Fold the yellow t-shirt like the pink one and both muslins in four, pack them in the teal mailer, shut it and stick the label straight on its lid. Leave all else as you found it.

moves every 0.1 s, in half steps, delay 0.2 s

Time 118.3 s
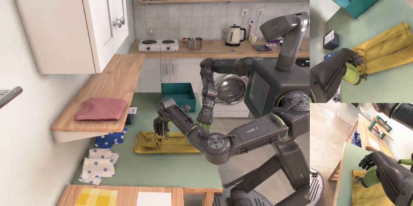C530 R564671466499598481461482410034t515523624i521571626m504571625r488571622l472573609e584616572 L508666462501598478522479405032t515476624i521428625m504428625r487429622l473426609e551620386

R431500529503526497500 L470504489511476503500t500496500i500502500m500501500
R433500528503526497500 L471506491511476503500t500503501i500500501m500500501
R433500528503526497500 L471504491513478503500
R433500528503526497500e488490493 L471504491513478503500
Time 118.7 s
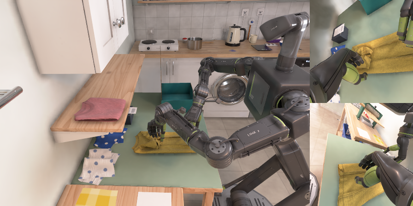C530 R548671473499599483443486419034t515522624i521571626m504571625r488571622l472573609e585614573 L501667460502599488539488409030t515474624i521430625m504429625r487429622l473426609e553623383

R433500528505528495500 L471504491513476503500m500500499
R433500528505526495500 L471506491511476501500
R433500528503526497500 L471504491511478501500
R433500528503526497500 L471504491513478503500
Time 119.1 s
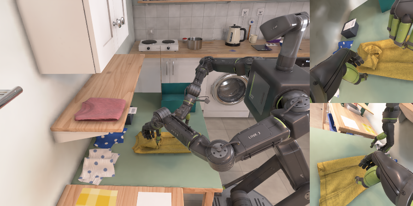C530 R533672479500599487428490431034t515522624i521571626m504571625r488571622l472573609e583612572 L494669459502600498555497416033t515477624i521429626m504429625r487429622l473426609e554625382

R433502528503526497500 L471506491513478503500
R432504523504524499500 L472508495509478502500
R431508519502522499500 L473512499506480500500
R431512514501520498500e469500471 L473514501506480498500
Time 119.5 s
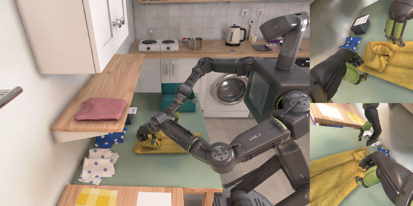C530 R518673486500599489416494446034t515522624i521571626m504571625r488571622l472573609e579612569 L487670458501600507568504427033t515477624i521429626m504429625r487429622l473426609e555628382

R431512514501520498500 L474516503506480498500
R429510515502522499500 L474514503506482498500
R431512514502522499500 L473514501506482498500
R431512514502520499500 L471514502506480498500
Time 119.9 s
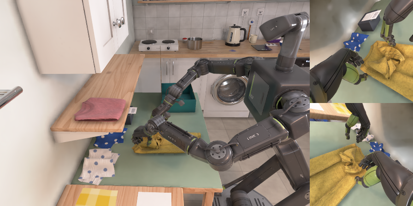C530 R502676489500600490408496460034t515522624i521571626m504571625r488571622l472573609e573613563 L481674459501599511578506438033t515477624i521429626m504429625r487429622l473426609e555629386

R431512514502520499500 L474516503506480498500
R429510515502522499500 L473514501506482498500
R429512515502522499500 L473514501506482498500
R431512514502522499500 L471514502506480498500
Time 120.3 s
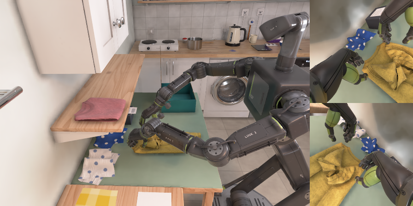C530 R486679492500600492403498475034t515522624i521571626m504571625r488571622l472573609e567615555 L474678460501599516586507450033t515477624i521429626m504429625r487429622l473426609e554630391

R439510512502520499500e469502438 L476514502506482498500
R463504508 L488506501504488499500
R488498503
R502498499 L503496497
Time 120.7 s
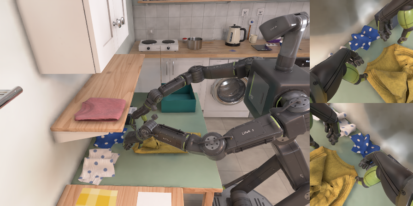C530 R471682495501600493401500489034t515522624i521571626m504571625r488571622l472573609e561617543 L468682461501598521592507462033t515477624i521429626m504429625r487429622l473426609e553629398

hold
L504500499
R503506497500502500500 L502506499
R505514495 L504512501
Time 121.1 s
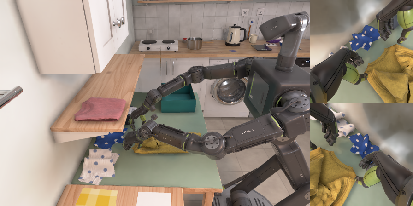C530 R471682496500600493401499490034t515522624i521571626m504571625r488571622l472573609e560616541 L468681461501598521593507463033t515477624i521429626m504429625r487429622l473426609e553629399

R507516494 L504514501
R507516494501500502500 L504514501
R507516494 L504512501
R507516494 L504512501
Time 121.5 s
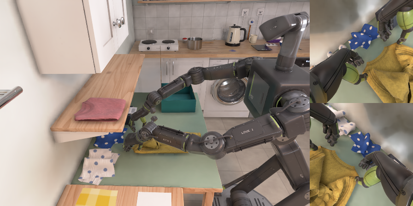C530 R471685495500600493400499490034t515522624i521571626m504571625r488571622l472573609e560618540 L468685461501598521593507463033t515477624i521429626m504429625r487429622l473426609e554630400

R505508497 L504508499
hold
hold
hold
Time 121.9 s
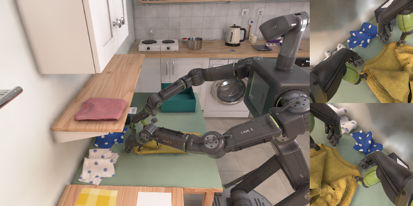C530 R472688494499600493400499490034t515522624i521571626m504571625r488571622l472573609e560620539 L468687461501598521593507463033t515477624i521429626m504429625r487429622l473426609e554631402

hold
hold
R504496499
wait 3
R503498497 L504500499
R503502497 L504502499
R503504497 L504504501
R502504499 L504504501
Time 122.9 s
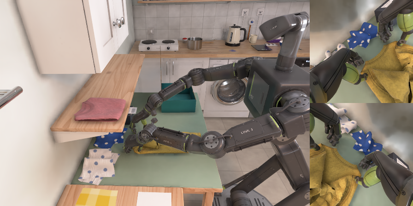C530 R472688494499600493400499490034t515522624i521571626m504571625r488571622l472573609e560620540 L468688461501598521593507463033t515477624i521429626m504429625r487429622l473426609e554631402

R502504499 L504504501
R502506499
R501506498
R501504498 L504506499
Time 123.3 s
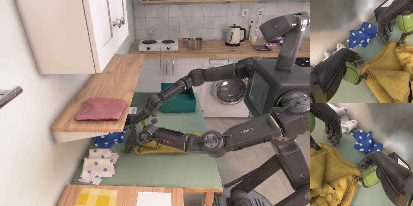C530 R472690494499600493400499490034t515522624i521571626m504571625r488571622l472573609e560620539 L468688462501598521593507463033t515477624i521429626m504429625r487429622l473426609e554631403

R504504499
R504506499
hold
R502504499 L504504499
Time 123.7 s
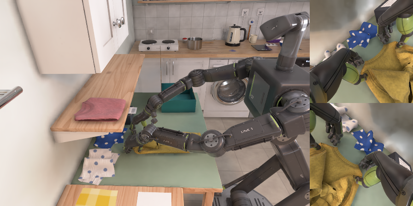C530 R472691494499600493400499490034t515522624i521571626m504571625r488571622l472573609e560621538 L468688462501598521593507463033t515478624i521429626m504429625r487429622l473426609e554631404

hold
Lt501500500
Rt501501500i500498499m500499500r500498500l500498500 Lt501499500i500503499r500501500l500502500
R504504499t500505500i500494500m500495500r500495500l500495500 L506504498t501496500i500507499m500504500r500505500l500505500
R506504500r500495500l500495500 Ll500505500
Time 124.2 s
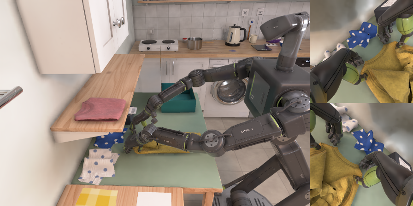C530 R472691494499600493400499490034t515522624i521571626m504571625r488571622l472573609e560621538 L468688462501598521593507463033t515477624i521429626m504429625r487429622l473427609e554631404

R506504500i500496500m500495500r500495500l501495500 L508504498t500496500m500504500r500505500l500505500
R506504500t501504500i500494500m500495500r500495500l501495500 Lt500497500i500504500m500504500r500505500l500505500
Rt500504500i500494500m500495500r500495500l500495500 L507504496t500497500m500504500r500505500l500505500
R506506500t500504500i500494500m500495500r500494500l500496500 L507504496t500497500i500503500m500504500r500505500l500505500
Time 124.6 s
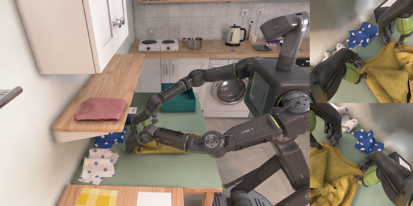C530 R473691494499600493400499490025t514525624i521565625m504565625r488565622l472567609e560621538 L468688462501598521593507463023t515473624i521436625m504433625r487435622l473433609e554631403

R506506500t500505500i500494500m500495500r500494500l500496500 L507504496t500497500i500504500m500504500r500505500l500505500
R506506500t501505500i500494500m500495500r500494500l500496500 L508504498t500497500m500504500r500505500l500505500
R506506500t501505500i500494500m500495500r500494500l500496500 L508504498t500497500i500504500m500504500r500505500l500505500
R506506500t500506500i500493500m500495500r500494500l500496500 Lt500502500i500504500m500504500r500505500l500505500
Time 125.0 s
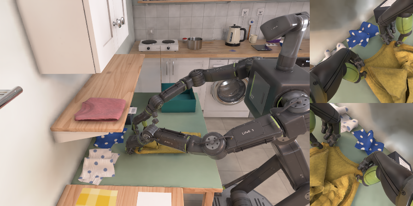C530 R473691494499600493400499490014t514529624i521557626m504559625r488558622l472561609e561621539 L469688461501598521593507463015t515470624i521441625m504439625r487441622l473439609e555632402

R506506500t500506500i500493499m500495500r500494500l500496500 L505504497i500504500m500504500r500505500l500505500
Rt500507500i500494498m500495500r500494500l500495500 Li500504500m500505500r500505500l500505500
Rt500508500m500495500l500495500 L504504499i500504500m500505500r500506500l500505500
R502506501t500503499m500494499l500495500 Li500505500m500505500l500505500
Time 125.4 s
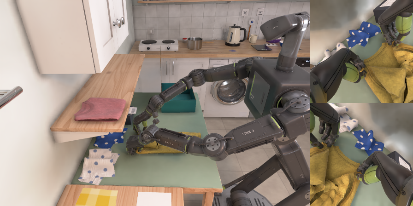C530 R474691494499600493400499490003t515533625i521549625m504553626r488550622l472556609e561621540 L470689461501598521593507463008t515468623i521446625m504444625r487448622l473446609e555632400

R502506501t502519493i499493497m500495497l500496500 L504506499i500505499m500505500l500503500
Rt504533485i498485493m501492495 Li500505499m500505500
Rt506540479i498480490m501490494 Lt500501501i500501500m500500499
Lt501485497i499508497m501503498
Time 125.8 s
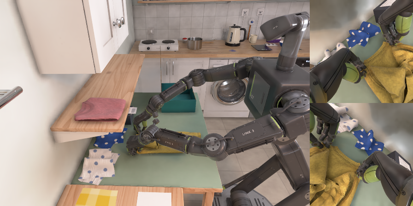C530 R474691494499600493400499490000t515538624i520546624m504549625r488547622l472550609e561621540 L470689461500598521593507463003t515468623i521451625m504450626r487453622l472451609e555633401

Lt503471489i498516493m501507496
Lt504465483i498521490m501510495
Lt504465483i497522489m501510495
Lt504466483m500509496
